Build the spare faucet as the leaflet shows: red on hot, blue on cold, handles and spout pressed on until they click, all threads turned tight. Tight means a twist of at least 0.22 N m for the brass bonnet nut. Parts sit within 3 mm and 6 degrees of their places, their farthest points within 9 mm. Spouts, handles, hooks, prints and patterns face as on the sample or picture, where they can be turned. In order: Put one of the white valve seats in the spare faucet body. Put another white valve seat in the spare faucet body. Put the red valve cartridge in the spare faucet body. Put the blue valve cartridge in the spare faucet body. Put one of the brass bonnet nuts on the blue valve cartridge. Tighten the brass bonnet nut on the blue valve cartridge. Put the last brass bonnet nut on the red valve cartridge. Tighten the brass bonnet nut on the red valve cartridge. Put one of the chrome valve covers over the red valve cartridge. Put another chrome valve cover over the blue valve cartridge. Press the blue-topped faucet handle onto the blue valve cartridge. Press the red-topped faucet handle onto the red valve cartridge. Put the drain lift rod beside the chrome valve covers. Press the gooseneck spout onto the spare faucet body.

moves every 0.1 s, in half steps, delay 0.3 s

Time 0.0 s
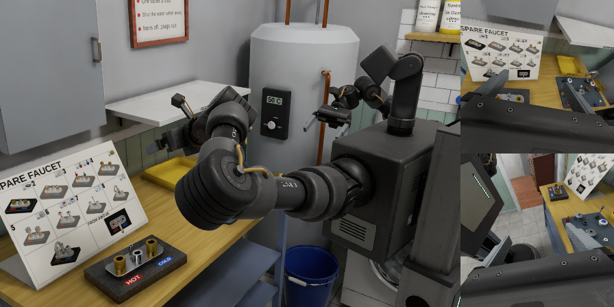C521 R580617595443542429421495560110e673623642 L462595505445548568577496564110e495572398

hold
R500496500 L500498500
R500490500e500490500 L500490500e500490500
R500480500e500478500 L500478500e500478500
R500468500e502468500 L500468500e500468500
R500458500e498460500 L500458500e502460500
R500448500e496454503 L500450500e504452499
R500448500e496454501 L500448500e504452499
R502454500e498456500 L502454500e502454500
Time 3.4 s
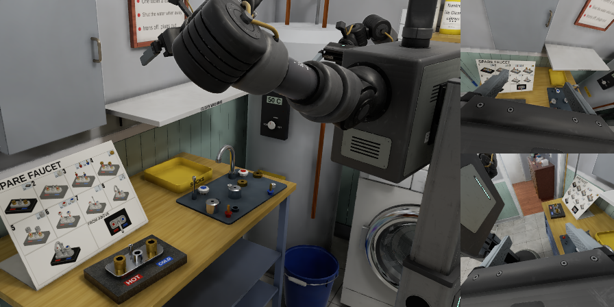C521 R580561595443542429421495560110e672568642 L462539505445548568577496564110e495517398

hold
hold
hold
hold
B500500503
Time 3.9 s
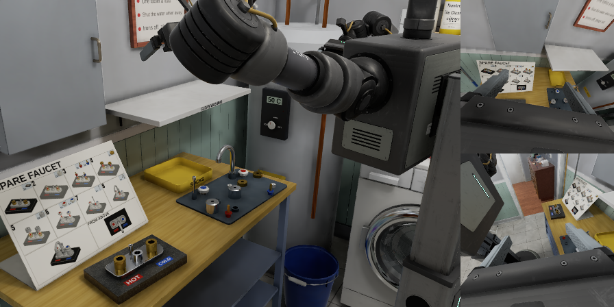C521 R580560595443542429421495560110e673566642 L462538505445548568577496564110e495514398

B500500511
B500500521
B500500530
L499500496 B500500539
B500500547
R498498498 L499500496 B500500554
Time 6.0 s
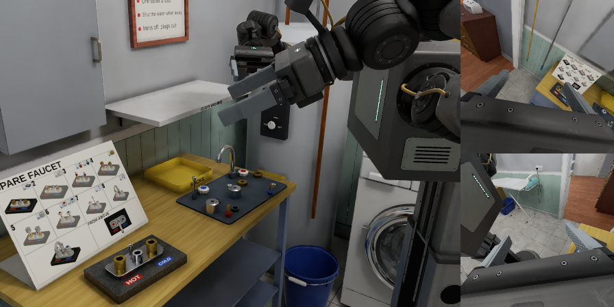C521 R519559538511542410401495485110e549566638 L501537390413548508507496600110e601515340

B500500548
L498500502 B500500540
R500500502 B500500531
B500500523
R501500504 B500500514
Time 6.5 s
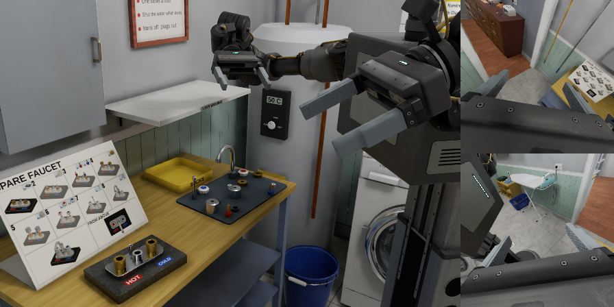C521 R511559515531542415407495464110e519566619 L527537367413548489485496599110e636515340

L496498503 B502500504
B511500495
L496500501 B527500487
B542499481
B551499476
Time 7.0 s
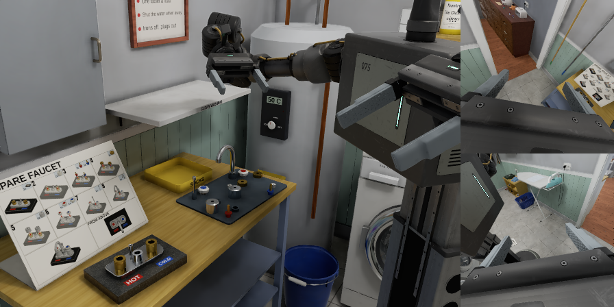C521 R510559507537542417410495457110e510566612 L536537361414548482478496597110e647515342

R481506497 L481508497 B554499476
R496500503 B551499478
B541499481
R513496504 L515494504 B526500488
L514494502
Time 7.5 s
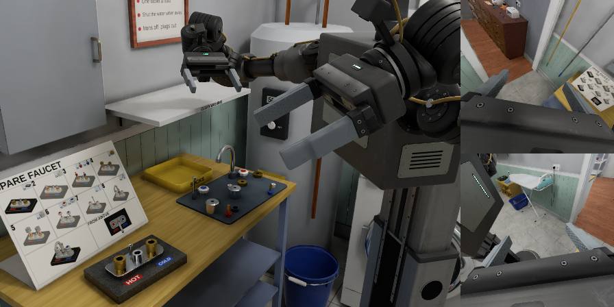C521 R489560509532542415407495463110e498566613 L505538361413549488484496599110e615514335

hold
hold
hold
hold
hold
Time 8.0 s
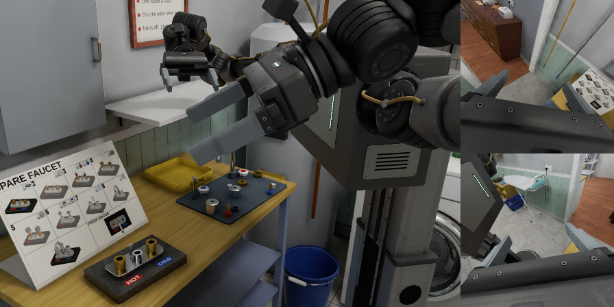C521 R479560511529542414406495466110e491566614 L489538363413549491488496599110e598514332

hold
hold
hold
hold
hold
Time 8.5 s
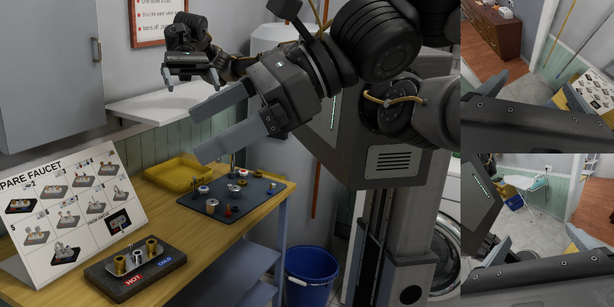C521 R479560511528542414406495467110e491566614 L489538363413549491488496599110e598514332

R495518507502506498460
R494538513502514498460
R492570524503524495460
R489594532505532495460
R486612539507538493460
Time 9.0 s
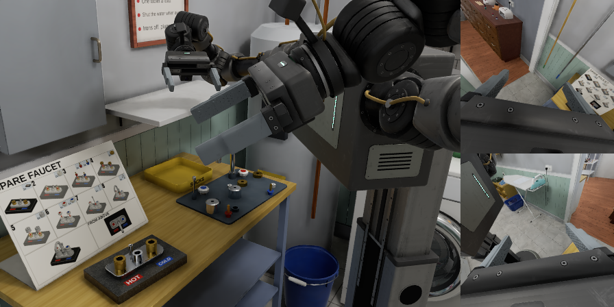C521 R479560511528542414406496468107e491566615 L490538362413548491488496599110e598514332

R485618541507540493472
R482618540507540493500
R483618542507542495500
R485616543509542494500
R490614548509542492500
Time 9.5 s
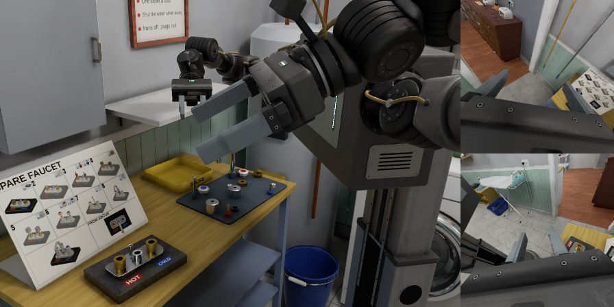C521 R476583519506545411400501494036e510571627 L490537363413548491488496599110e598515332

R495610554507542493500
R498602559507540493500
R503596564507540493500
R508590570507542493500
R513584575507542493500
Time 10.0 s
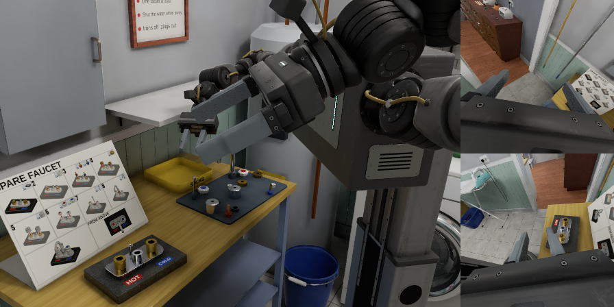C521 R473611530478551417404506529036e528566636 L490537363413548491488496599110e598515332

R520578580509542492500
R525572585507542493500
R530564590507542493500
R533558598507542493500
R538552601507540495500
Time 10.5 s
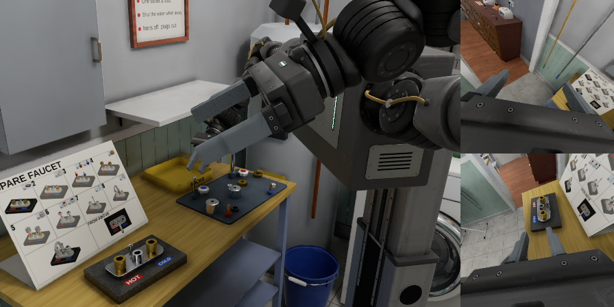C521 R475633548456558432420510560036e534556639 L490537363413548491488496599110e598515332

R543546606507542495500
R547542610507542493500
R550540611507542493500
R549538609507540493500
R551538609507540495500
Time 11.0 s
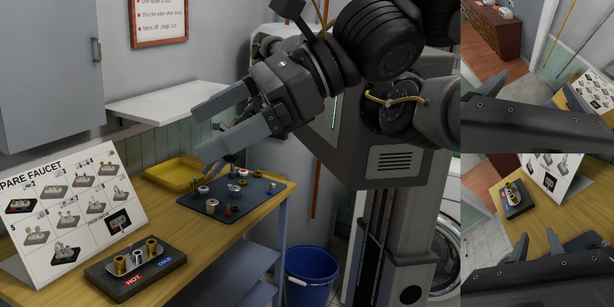C521 R486648575438565457450509586036e534551640 L490537363413548491488496599110e598515332

R551540611507542495500
R549542609507542495500
R545546608507542493500
R538556603507540493500
R528564593507540493500
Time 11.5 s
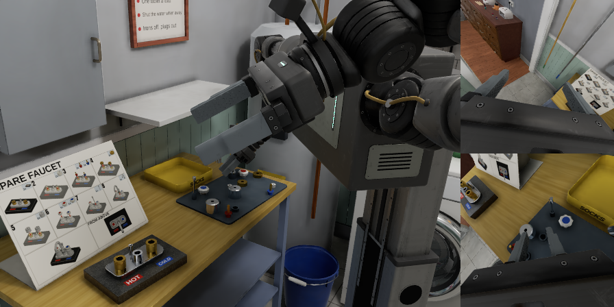C521 R497657599432571481478506597036e537553640 L490537363413548491488496599110e598515332

R516558570505532495500
R506544546504522497500
R499524520502512500500
hold
R498500500
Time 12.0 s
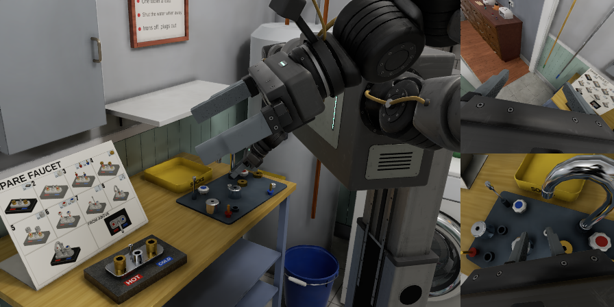C521 R506670623434575507511501599036e544561640 L490537363413548491488496599110e598515332

hold
hold
hold
R494508501
R486516502
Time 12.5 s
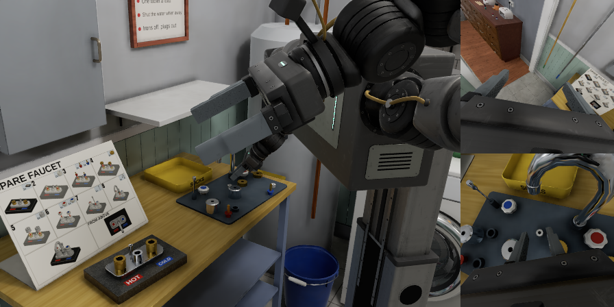C521 R506673626435575511516500599036e546563640 L490537363413548491488496599110e598514332

R479530506500500498500
R475538506
R479536506
R488528502
R498516500
hold
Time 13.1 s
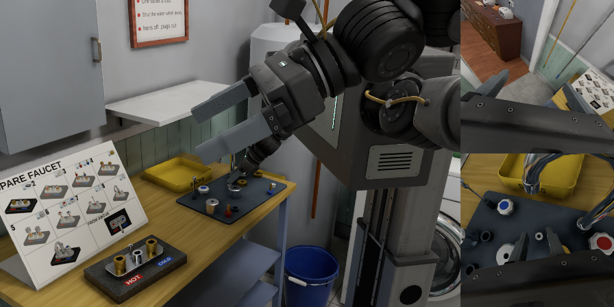C521 R503678627435576511516500599036e547567639 L490537363413548491488496599110e598514332

hold
hold
hold
R500500502500500500464
hold
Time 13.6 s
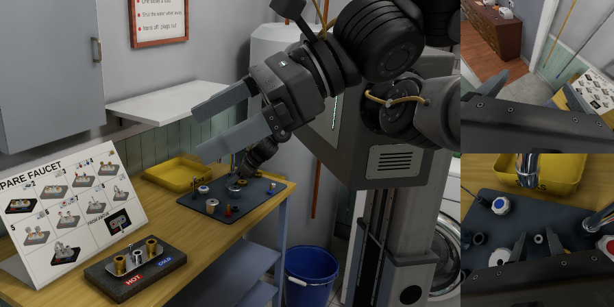C521 R501682627435576511516500599036e548570639 L490537363413548491488496599110e598514332

hold
hold
hold
hold
hold
hold
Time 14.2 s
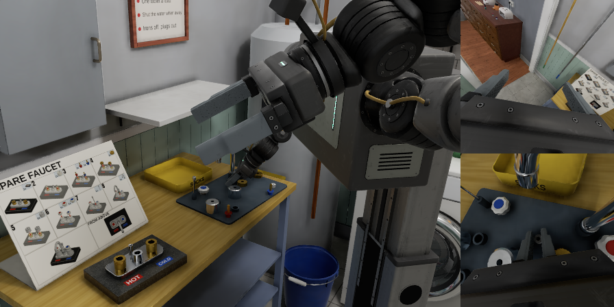C521 R501682627435576510516500599016e548570639 L490537363413548491488496599110e598514332

R500482498
R497466494
R485458474500496500500
R469462449500492500500
R454470421500488500500
R445476404498484500500
R439482395498482500500
